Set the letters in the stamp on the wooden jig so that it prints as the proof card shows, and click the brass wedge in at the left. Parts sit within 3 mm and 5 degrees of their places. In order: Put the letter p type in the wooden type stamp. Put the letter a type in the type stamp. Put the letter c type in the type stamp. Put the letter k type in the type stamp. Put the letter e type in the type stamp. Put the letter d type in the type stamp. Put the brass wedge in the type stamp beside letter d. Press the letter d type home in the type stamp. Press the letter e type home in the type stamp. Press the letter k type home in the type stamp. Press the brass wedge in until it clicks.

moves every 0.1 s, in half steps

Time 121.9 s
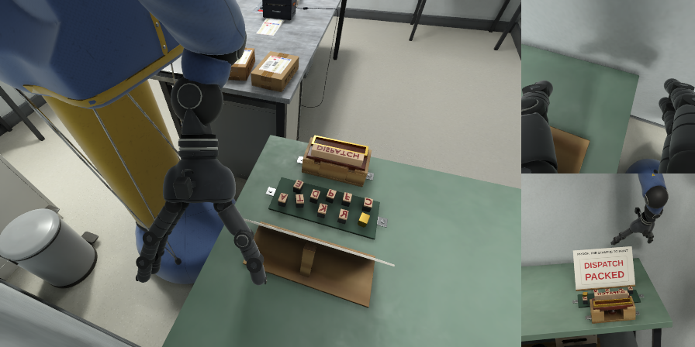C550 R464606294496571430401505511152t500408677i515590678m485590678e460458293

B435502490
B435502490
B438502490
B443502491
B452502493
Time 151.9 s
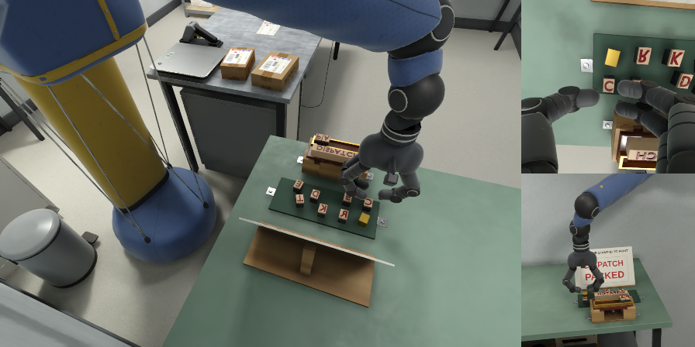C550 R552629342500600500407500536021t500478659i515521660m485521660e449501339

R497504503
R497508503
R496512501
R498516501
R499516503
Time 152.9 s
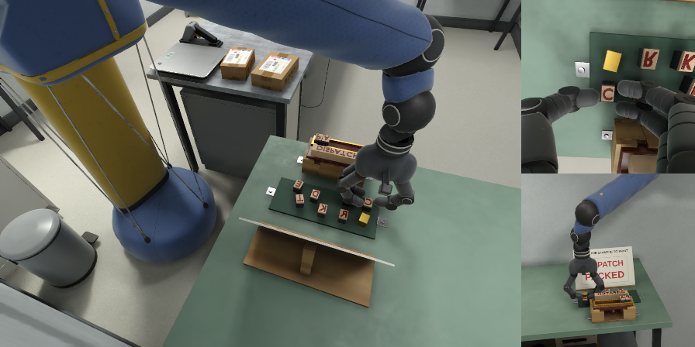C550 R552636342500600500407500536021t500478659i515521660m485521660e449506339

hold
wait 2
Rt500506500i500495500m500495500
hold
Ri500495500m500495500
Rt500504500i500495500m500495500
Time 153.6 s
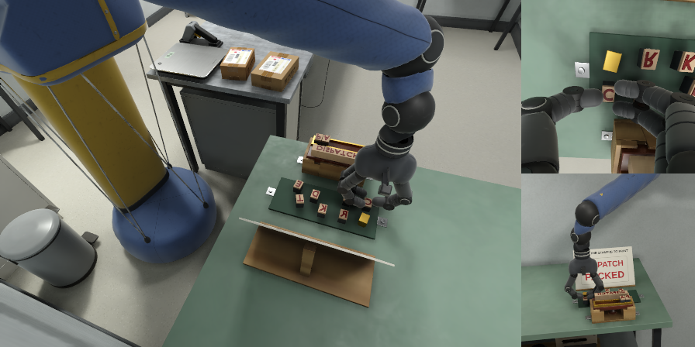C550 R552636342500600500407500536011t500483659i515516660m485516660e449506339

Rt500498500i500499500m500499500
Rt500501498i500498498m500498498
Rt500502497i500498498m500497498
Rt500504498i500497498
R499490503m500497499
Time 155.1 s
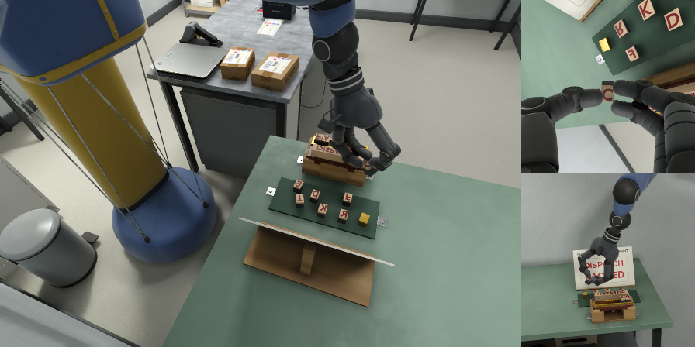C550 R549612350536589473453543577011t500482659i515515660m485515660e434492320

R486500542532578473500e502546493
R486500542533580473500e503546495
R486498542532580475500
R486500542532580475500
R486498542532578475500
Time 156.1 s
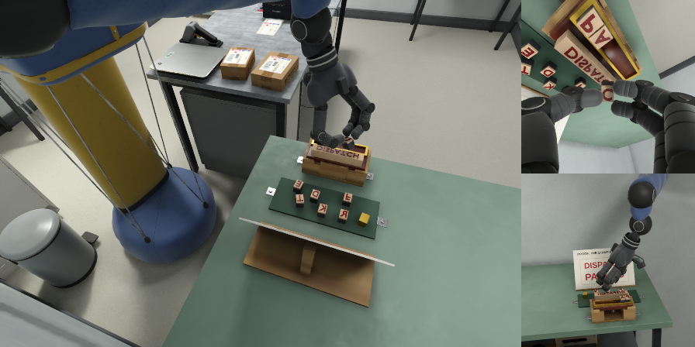C550 R541612371536589472587479544011t500482659i515515660m485515660e437511321

R490500536534578502500
R490510535536578516500
R494516529531570526500
R496520522525558532500
R499516517517540526500
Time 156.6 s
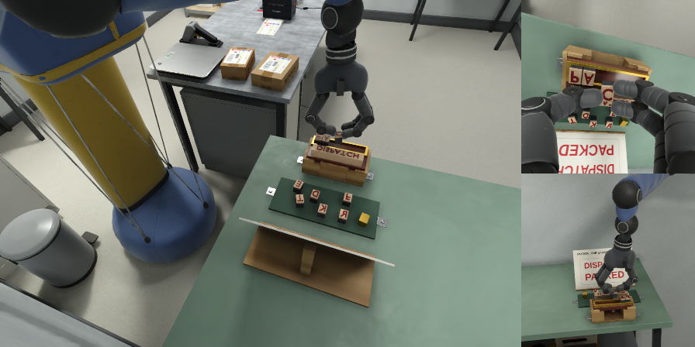C550 R538615379507598484597490477011t500482659i515515660m485515660e446511333

R498512513512526519500
R497504505505514509500
Re520378550
R499498503500500500500e515370550
hold
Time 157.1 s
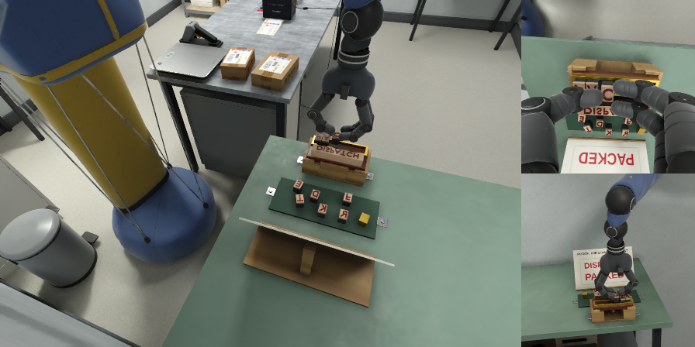C550 R538618381496599488593499464011t500482659i515515660m485515660e451495344

hold
hold
hold
hold
R497498505498500501500
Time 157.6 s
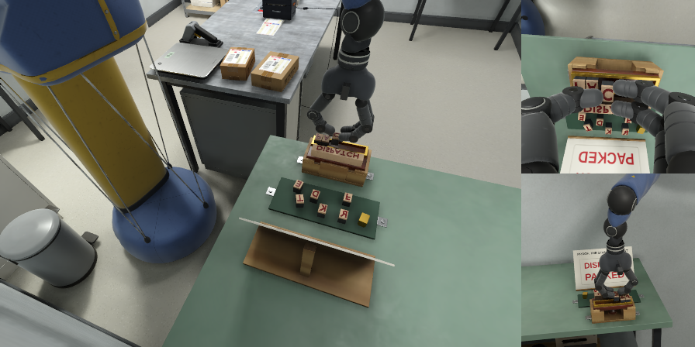C550 R538618381496599489593500464011t500482659i515515660m485515660e451492345

R495500506494500502500
R495504506492500502500
R497504505492500502500
R499504504492500502500
R499504504492500502500
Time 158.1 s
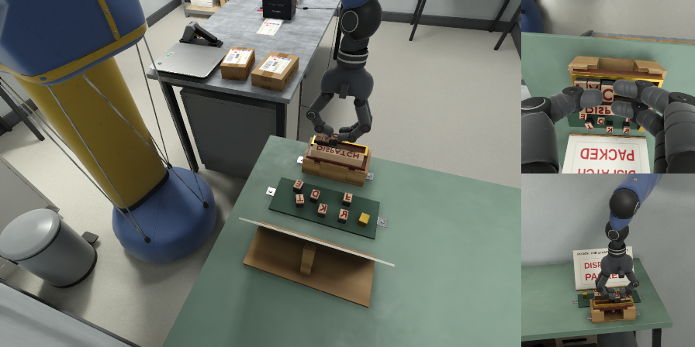C550 R537619381494599484593499464011t500482659i515515660m485515660e453492349

R500504506494500502500
R500500506498500501500
R497500503506500498500
R496500501515500493500
R495500497520500492500
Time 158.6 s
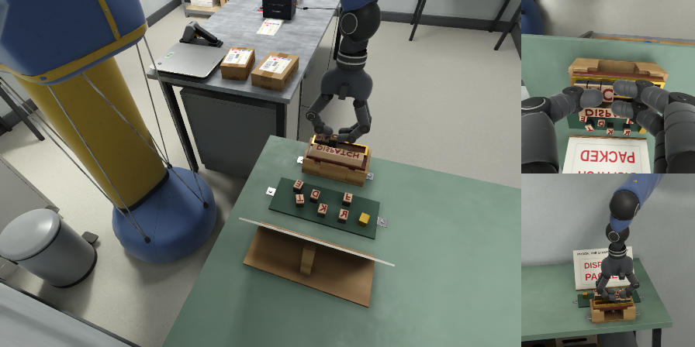C550 R537620382495599486593499464011t500482659i515515660m485515660e452494347

R492500496520500492500
R492502496519500492500e471512446
R495502497515500495500
R498498501510500497500
R499498503
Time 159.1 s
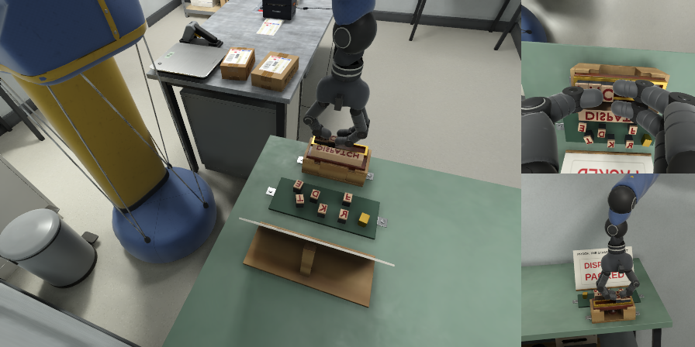C550 R536621381501600500593499464011t500482659i515515660m485515660e445496334

hold
hold
Rt500505497i500495497m500496498
Rt500502499i500498499m500498499
Rt500499500i500501500m500501500
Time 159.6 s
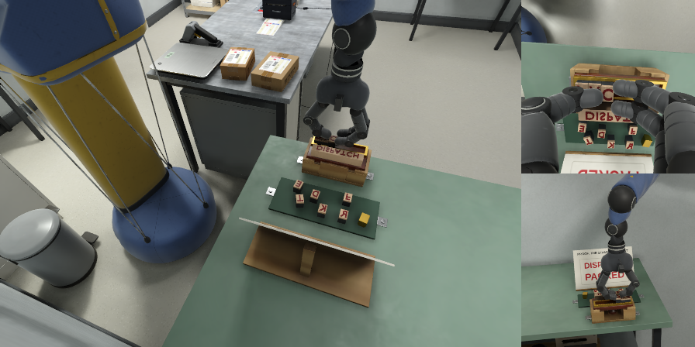C550 R536621381501600501593499464011t500482659i515515660m485515660e445496333

Rt500498500i500502500m500502500
Rt500496500i500504500m500504500
Rt500496500i500505500m500505500
hold
Rt500499500
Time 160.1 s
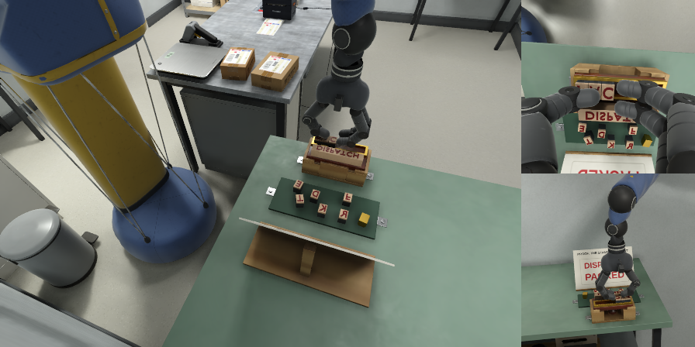C550 R536621381501600501593499464020t500478659i515520660m485520660e445496333

hold
R499492503
R498484501497500499500
R496474493487500493500
R491470486475500487500
R487476473462500478500
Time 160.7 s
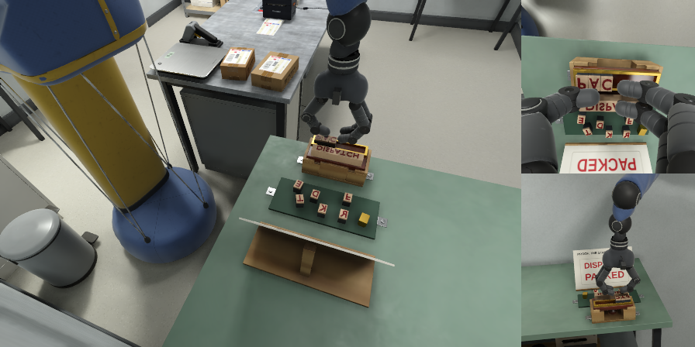C550 R536616379506599492593491464021t500478659i515521660m485521660e444491333

R483486457452500473500e504458520
R478494442457500476500e502468514
R478498429467500483500e492480496
R477504417487500493500e474496464
R475512413506500505500e458510438
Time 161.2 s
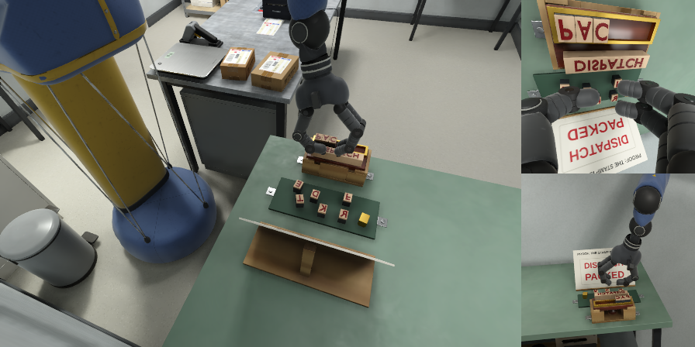C550 R531615361523590463589466471021t500478659i515521660m485521660e441483332

R477524411521500514500e449530422
R479538419534500521500e449544424
R485544431541500525500
R490544447541500523500
R494530466531500518500
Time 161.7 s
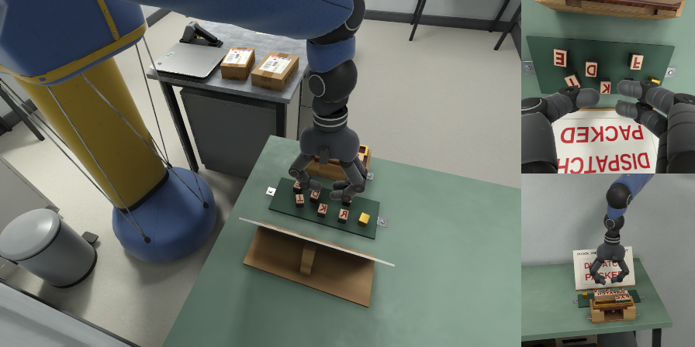C550 R526626342505599491593492465021t500478659i515521660m485521660e430493315

R495518483520500511500
R496506495
R497502499503500501500
hold
hold
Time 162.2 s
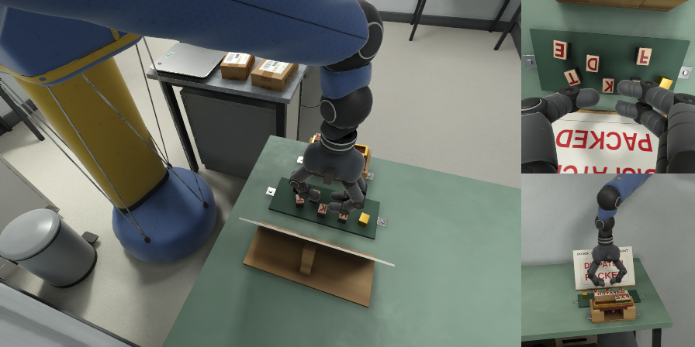C550 R525629339500600500594500465021t500478659i515521660m485521660e429497313

hold
hold
R499500503
R499502503
R501508502
R501512504
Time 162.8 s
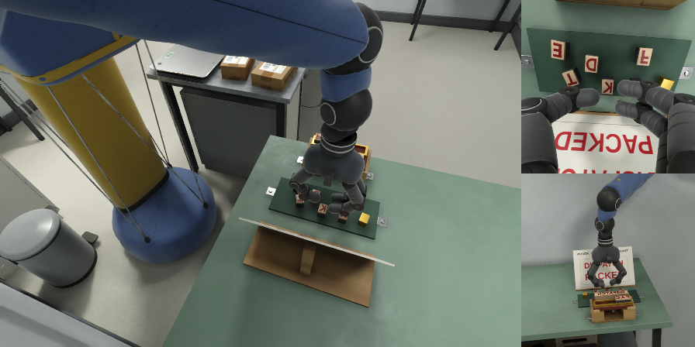C550 R525630339500600500593500465021t500478659i515521660m485521660e429498313

R499516504
R499516503
R499514503
R499512503
R499510503
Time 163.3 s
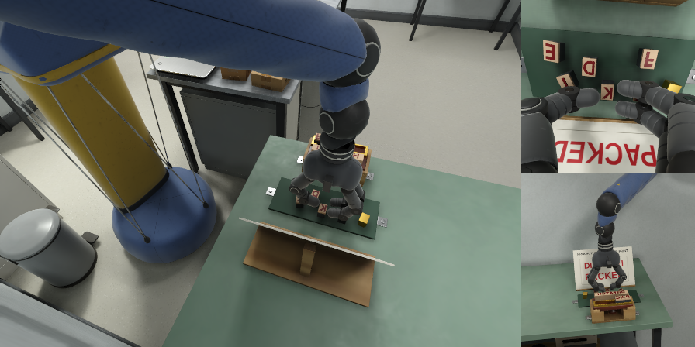C550 R526635339500600500593500464021t500478659i515521660m485521660e430501313

R499506503
hold
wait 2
Rt500506500i500495500m500495500
hold
Ri500495500m500495500
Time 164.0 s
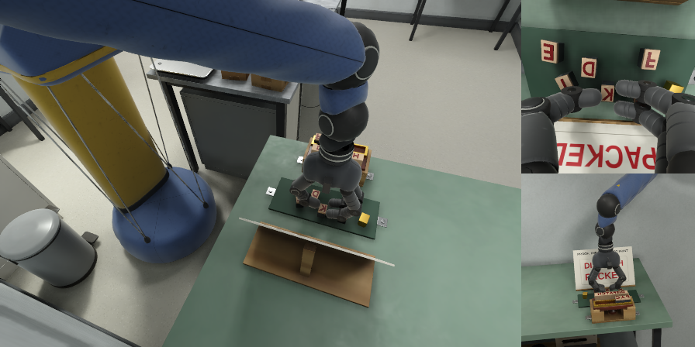C550 R525635339500600500593500465013t500482659i515517660m485517660e430502313

Rt500504500i500495500m500495500
Rt500498500i500499500m500499500
Rt500501498i500498498m500498498
Rt500504496i500496497m500496497
Rt500506496i500495497m500495497
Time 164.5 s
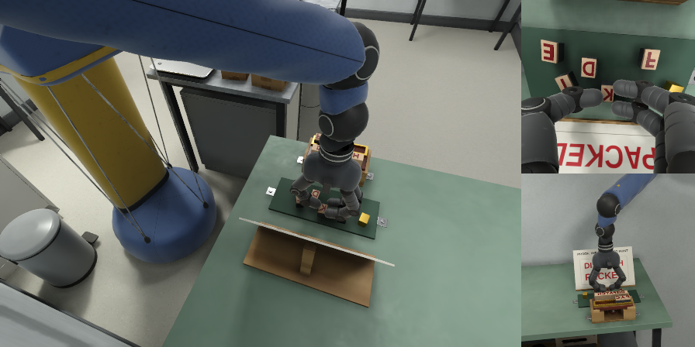C550 R525635339500600500593500464011t500482659i515515660m485515660e430502313

R499492503e506498506
R499480504t500507497e504490505
R500460508492494496500e502472506
R502438512480486489500e498448507
R502420520466472485500e504424520
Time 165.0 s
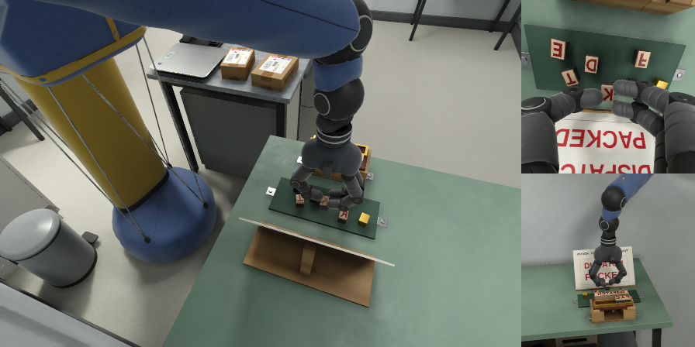C550 R526626340506599491596492472011t500482659i515515660m485515660e429494314

R504414528453456483500e517410541
R507428536448442489500e532412563
R510446541449430499500e537442564
R514466544456422514500e538480555
R515486541467420527500e534490550
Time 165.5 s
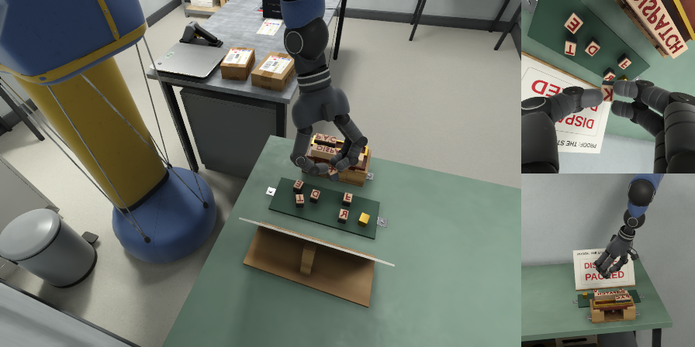C550 R529611349524589461593491536010t500482659i515515660m485515660e435476326

R516496539475422533500e531490547
R517498541477422534500e528506535
R516498545480422536500e525506534
R514498546480420536500e527490546
R515496543480422536500e528478556
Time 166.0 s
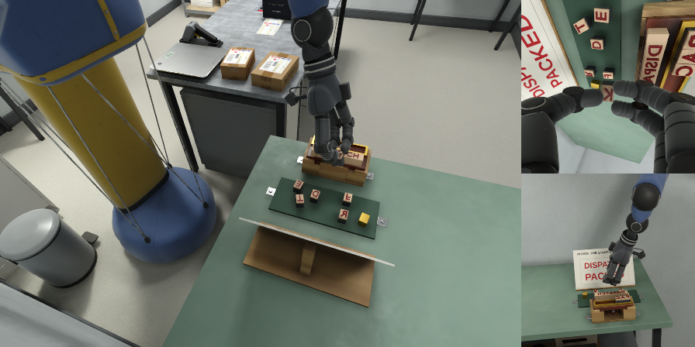C550 R533612359524589461542527587010t500482659i515515660m485515660e442473338

R515496541478422536500e527478559
R517496541477422534500e524488551
R515498541480422536500e521508533
R515496541482422537500
R517496541487420540500
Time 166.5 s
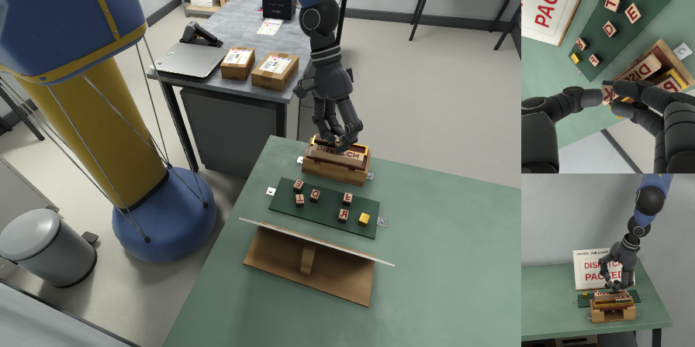C550 R537612370523589461464545582010t500482659i515515660m485515660e448469351

R517498541497422543500
R518502536508424548500e514498531
R516512533517432549500e515526514
R515520527524444543500e519572486
R510524518525458534500e517590474
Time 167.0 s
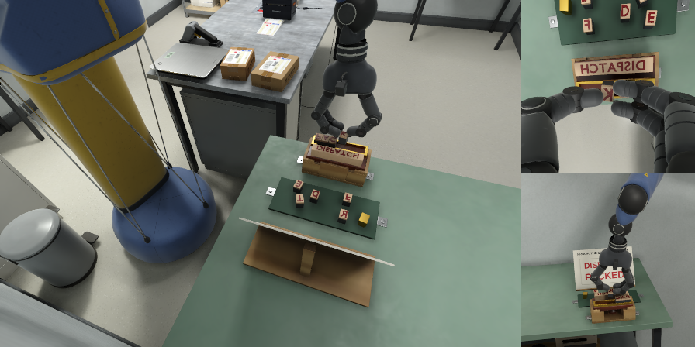C550 R541615379503598482411511544010t500482659i515515660m485515660e451473356

R505518509519474521500e512576479
R502508508512486511500e510552491
R498502507504494505500e506528500
hold
hold
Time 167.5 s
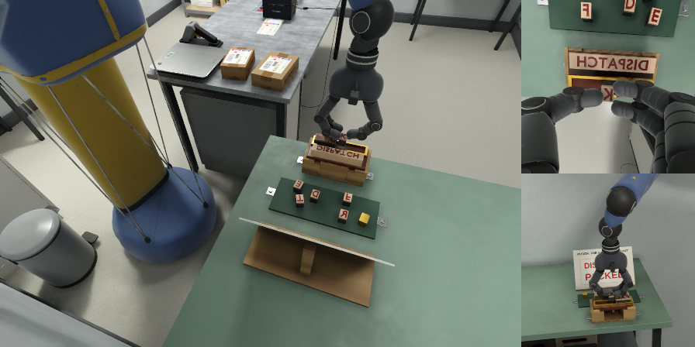C550 R542617379496599489407500536010t500482659i515515660m485515660e453483353

R501498502
R499500503497500499500
R497500505494498500500
R495502506491498499500
R496502508491498499500
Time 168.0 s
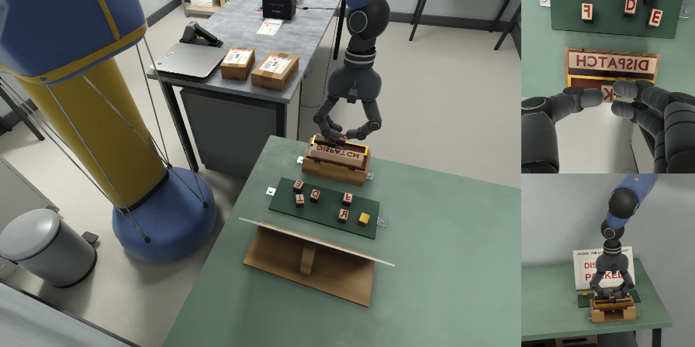C550 R541618380497599484406503535010t500482659i515515660m485515660e454483355

R495502504491500499500
R497504505492500500500
R499504504494500502500
R502502506496500501500
R499500504502500499500
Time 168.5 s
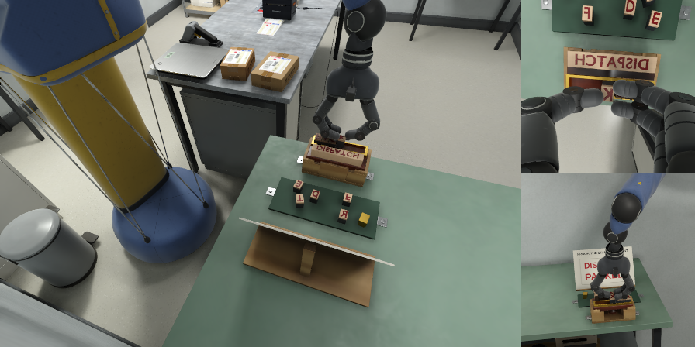C550 R541619381496598480406504535010t500483659i515515660m485515660e455483359

R497500503510500497500
R495500497517500493500
R492500496520500492500t500507495i500495498m500495498
R492500496520500492500
R494502495519500492500
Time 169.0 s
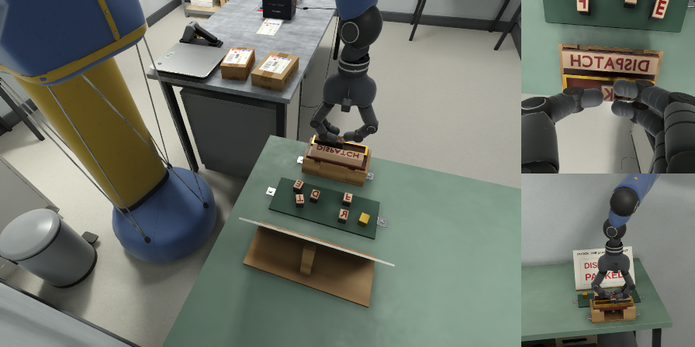C550 R540620380502600495406504535010t500483659i515516660m485515660e450484345

R495500497513500496500
R498498501
hold
hold
hold
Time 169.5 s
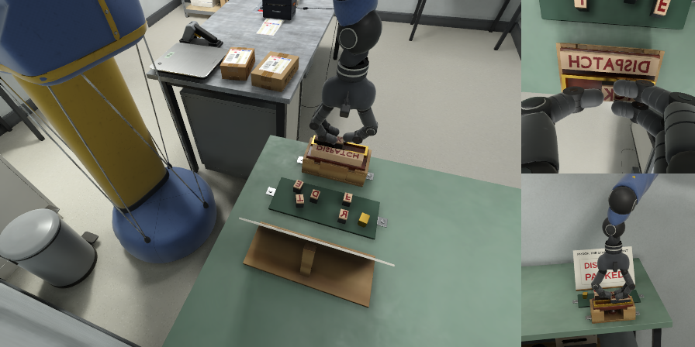C550 R540620380503600499406504535010t500483658i515516661m485516660e447486340

Rt500503498i500497499m500497499
Rt500501500i500499500m500499500
Rt500498500i500502500m500502500
R499498503t500497500i500503500m500503500
Rt500495500i500505500m500505500
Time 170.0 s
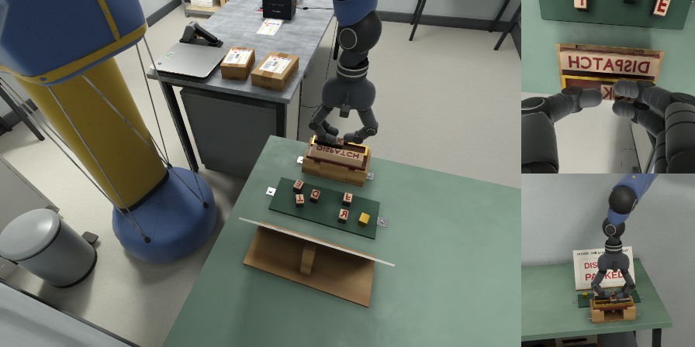C550 R540620380503600499406504535015t500481659i515518661m485517661e447486340

hold
Rt500498500
Ri500501499
R499494503m500500499
R499488503499500498500
R496480499496500493500
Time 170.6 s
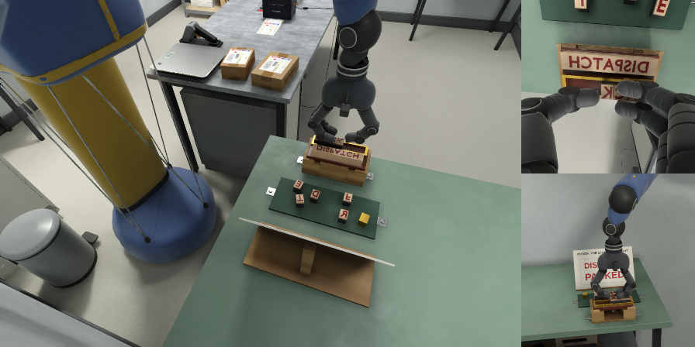C550 R540620380504600499407504535020t500478659i515521660m485520660e446485340

R488472495487502485500
R478472490480502475500
R466480485472504465500
R455490476472506463500
R446496468477506467500e475476474
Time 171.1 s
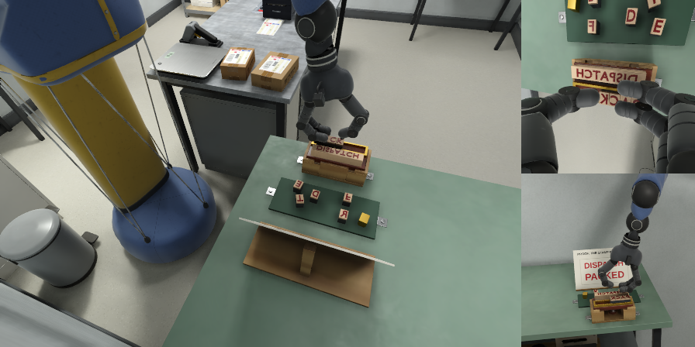C550 R534614375527594480412533535020t500478659i515521660m485520660e440476333

R444502461488508481500
R445506456501508497500
R447520456513508515500
R449534457521506527500
R457542463527506533500e474540456
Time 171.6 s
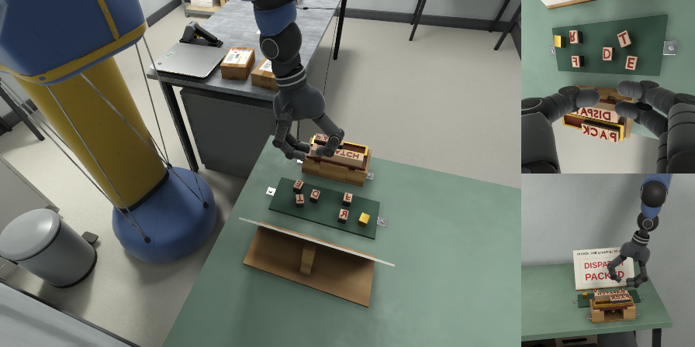C550 R519619363525595481414531542020t500478659i515521660m485520660e430477320

R467544468530506537500
R476538478525504534500
R485528486518502524500
R492514494510502514500
R496504499
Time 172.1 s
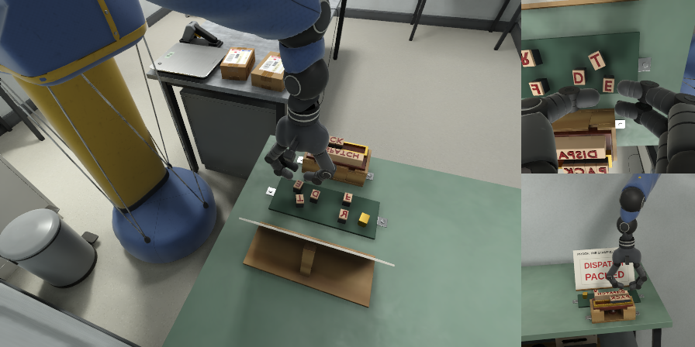C550 R513628357501600500412501548020t500478659i515521660m485520660e428486315

hold
hold
hold
R499500503
R499504503
